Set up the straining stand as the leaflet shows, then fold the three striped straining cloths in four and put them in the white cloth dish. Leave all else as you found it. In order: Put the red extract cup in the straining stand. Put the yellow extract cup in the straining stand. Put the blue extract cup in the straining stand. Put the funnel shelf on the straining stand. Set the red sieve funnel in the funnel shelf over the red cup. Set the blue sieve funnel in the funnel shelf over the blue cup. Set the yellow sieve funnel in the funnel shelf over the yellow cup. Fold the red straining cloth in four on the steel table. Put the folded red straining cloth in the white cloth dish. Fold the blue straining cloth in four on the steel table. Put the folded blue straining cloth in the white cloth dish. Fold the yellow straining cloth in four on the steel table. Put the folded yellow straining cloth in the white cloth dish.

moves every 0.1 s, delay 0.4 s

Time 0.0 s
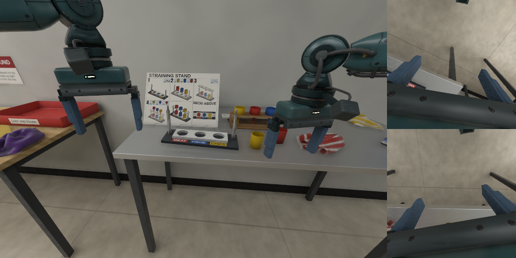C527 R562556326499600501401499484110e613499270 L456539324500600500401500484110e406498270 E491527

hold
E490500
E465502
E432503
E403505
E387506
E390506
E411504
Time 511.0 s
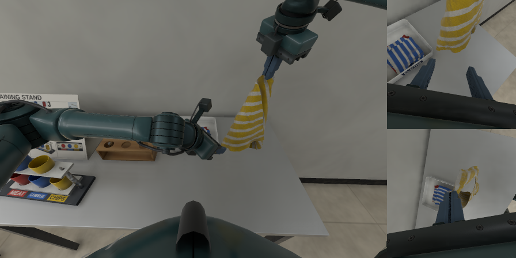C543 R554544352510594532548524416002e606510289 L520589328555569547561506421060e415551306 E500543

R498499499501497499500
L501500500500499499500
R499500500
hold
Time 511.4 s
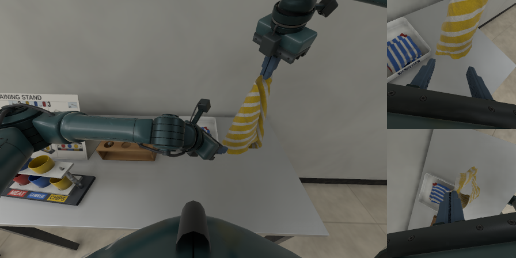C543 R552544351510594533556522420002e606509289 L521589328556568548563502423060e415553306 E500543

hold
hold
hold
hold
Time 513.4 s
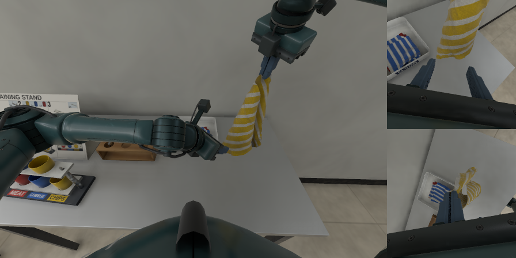C543 R551543351510593534558522422002e606509289 L521589328557567548564500423060e415554306 E500543

hold
hold
hold
hold
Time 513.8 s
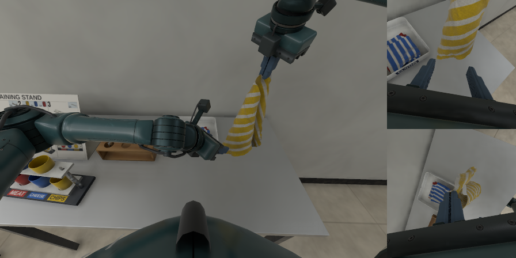C543 R551543351510593534558522422002e606509289 L521589328557567548564500423060e415554306 E500543

hold
hold
hold
hold
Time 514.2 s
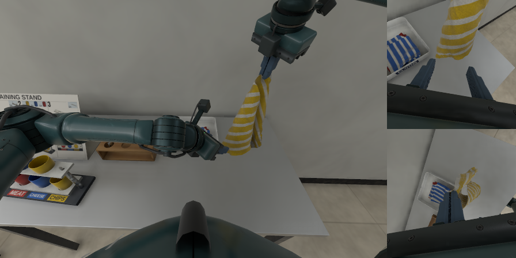C543 R551543351510593534558522422002e606509289 L521589328557567548564500423060e415554306 E500543

hold
hold
hold
hold
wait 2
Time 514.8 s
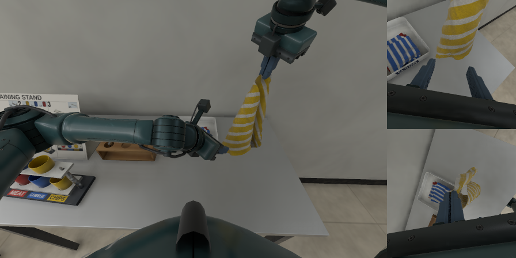C543 R551543351510593534558522422002e606509289 L521589328557567548564500423060e415554306 E500543

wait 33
R500500500500498500500
L499500501
R501500499500497500500 L499500501500501500500
R501499499500496500500 L499500501
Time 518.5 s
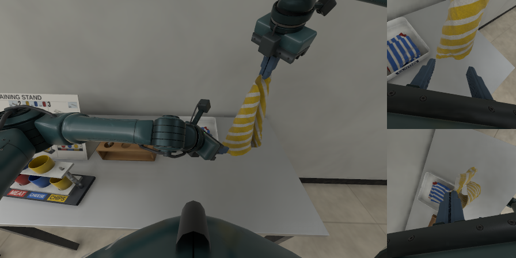C543 R551543351510593534558522422002e606509289 L521589328557567548564500423060e415554306 E500543

R501499499500495500500 L499500501
R500500500500494500500 L499501502500501500500
R500500500500492500500 L499501502
R500500499500491500500 L498500502500501500497
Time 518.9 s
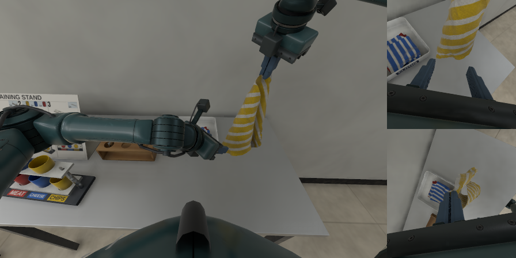C543 R552543350509593535561523424002e606509289 L521589328557567547564500423060e415554305 E500543

R501500499500491500500e505500496 L498500502
R502499499500490500500 L498501503500502499500
R501499499500488500500 L498501503
R501500499500487500500 L497501503501502500500
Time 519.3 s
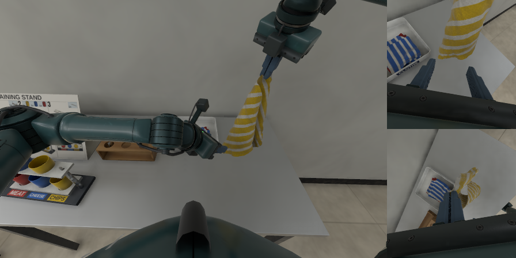C543 R552543350505593535569522431002e608510288 L521590329558567547563500422060e414554305 E500543

R502500499500487500500 L498501504501502500500
R501499498500486500500 L498501504
R501499498500486500500 L497501504500502500500
R501500499500486500500 L497501504500502500497
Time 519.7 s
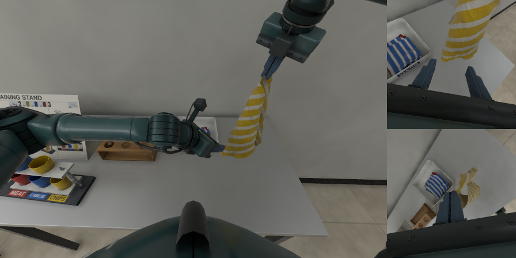C543 R552543350499593536579522443002e610511286 L520590330559566545561500421057e412554304 E500543

R501500499500486500500 L497501504500502499500
R502499499500487500500 L498501504
R502499498500487500500 L499502504500502500500
R501500498500486500500e504502496 L500502505500502500500
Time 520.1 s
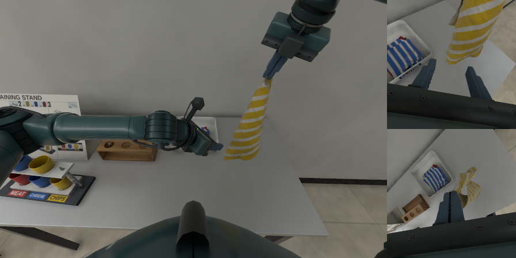C543 R553543349492593535589522461002e613514285 L518591332561566544559500419057e410553303 E500543

R501500499500486500500 L501501506500502500500
R501499499500486500500 L501501506
R501500499500487500500 L501502506501501500500
R501500499500488500500 L501502505501502499500
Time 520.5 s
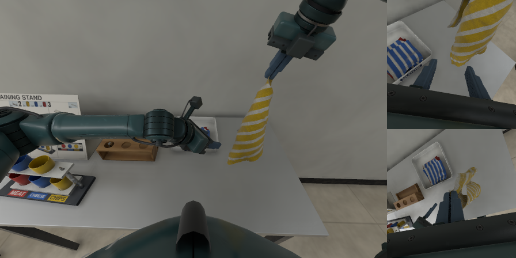C543 R553543348485593532596522481002e615516284 L518591334562566542556500417054e409553303 E500543

R501499499500489500500 L501501505500502499497
R501499499500489500500 L500501505
R502500499500490500500 L501501504500501500500
R502500499500491500500 L501501504500502500500e500495501
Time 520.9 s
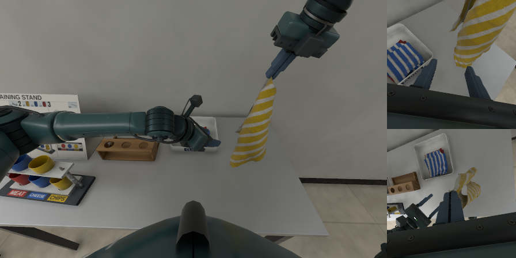C543 R554542348478593528597522501002e616518283 L518592336564565541554500416054e409553303 E500543

R501500499500492500500 L501501504
R500500499500492500500 L500501503
R501499499500493500500 L500502503500501500500
R501499499500493500500 L500501503
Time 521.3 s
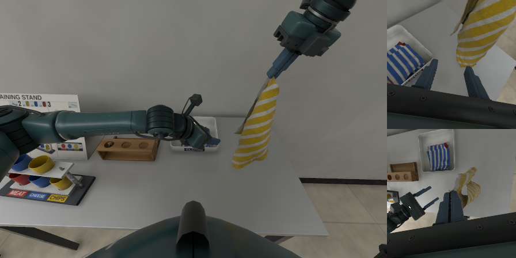C543 R555542347474593525596522517002e617519283 L518592338565565540552500415051e409553303 E500543

R501500500500494500500 L501500502
R500500500500495500500 L501500502501501500500
R500500499500496500500
R500500499500497500500 L500501501
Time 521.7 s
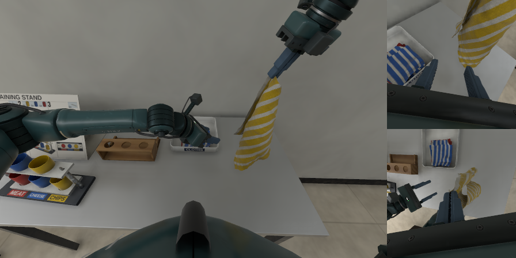C543 R555542347471593522593522528002e617520283 L519593340565565539551500414051e409552303 E500543

R501500500500498500500 L500501501
R500500500500498500500
R500500500
hold
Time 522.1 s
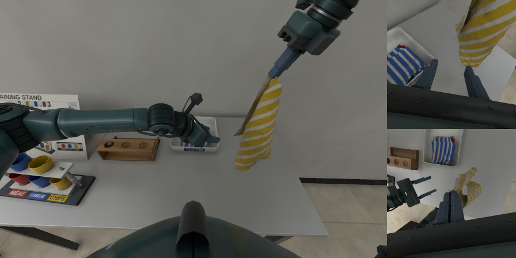C543 R555542347470593519591522534002e617520284 L519593341566565539550501414051e410552303 E500543

hold
hold
hold
hold
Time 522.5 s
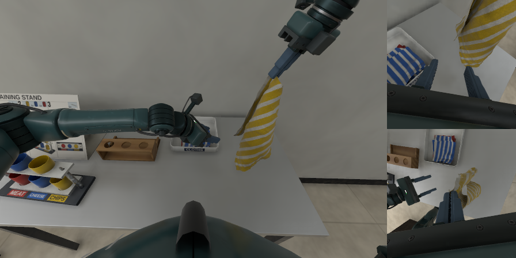C543 R555542347469593519590522536002e617521284 L519593341566565539550501414051e410552303 E500543

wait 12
L503501502500502499500
L506502504501503499497
L509503506503504498500
L512505507504506497497
L516506510504507497500
L519507512505508496500
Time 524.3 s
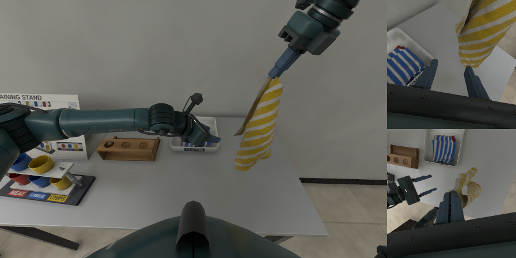C543 R555542347469593519590522536002e617521284 L520594342567564538549500413051e410552303 E500543

L521508512506510496500e516498507
L522508512506510496497
L522508512506510496500
L522508512506510496500
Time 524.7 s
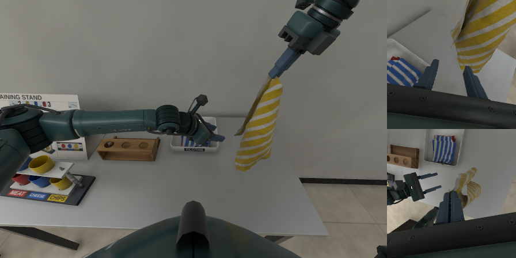C543 R555542347470593519590522536002e617521284 L526596345573559535540504409048e414553305 E500543

L521508511504506497500
L519510509502502498500
L517510506
L515509505
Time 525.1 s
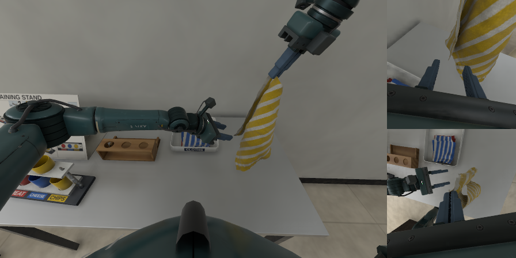C543 R555542347470593519590522536002e617521284 L536600351581551527526510404045e422552308 E500543

L513507504
L510506503
L507505503
L505503502
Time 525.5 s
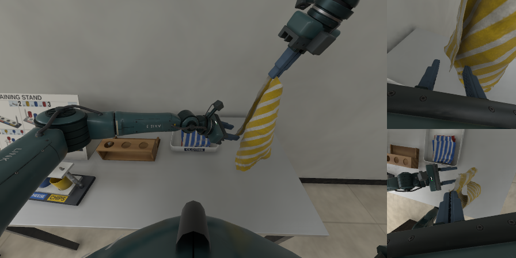C543 R555542347470593519590522536002e617521284 L544604354584548526522512403045e431557310 E500543

L503501501
hold
hold
hold
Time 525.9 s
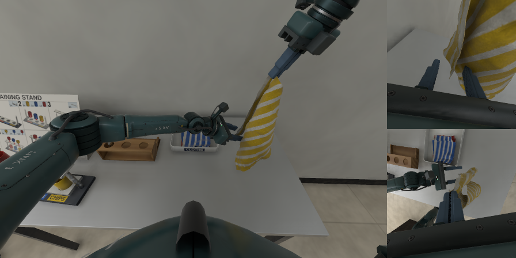C543 R555542347469593519590522536002e617521284 L548606356584549526523512403045e437560310 E500543

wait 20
L500501500500500500493
hold
L500500500500500500495
hold
L500499500500500500493
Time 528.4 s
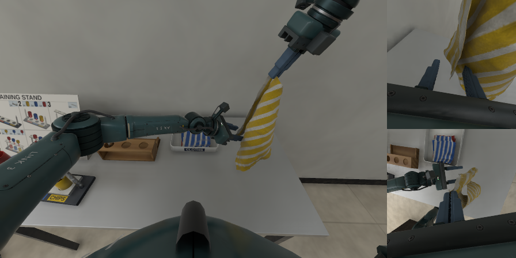C543 R555542347469593519590522536002e617521284 L549606356584549526523512403045e437560310 E500543

L500500500
hold
L500500500500500500493
hold
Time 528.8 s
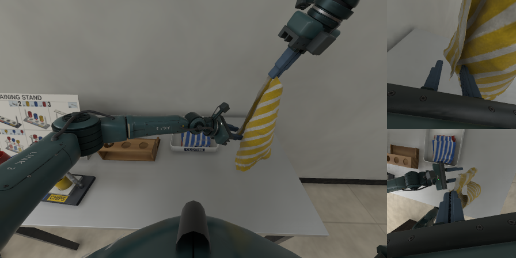C543 R555542347469593519590522536002e617521284 L549607356584549526523512403034e437561310 E500543

L500500500500500500494
hold
L500500500500500500495
hold
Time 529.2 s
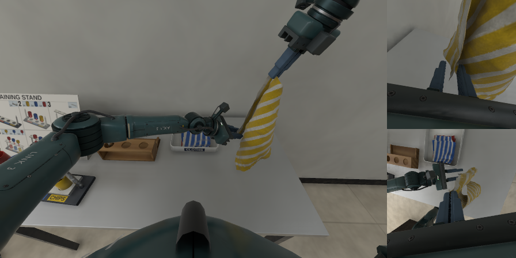C543 R555542347469593519590522536002e617521284 L549607356584549526523512403020e437561310 E500543

hold
hold
L500500500500500500497
hold
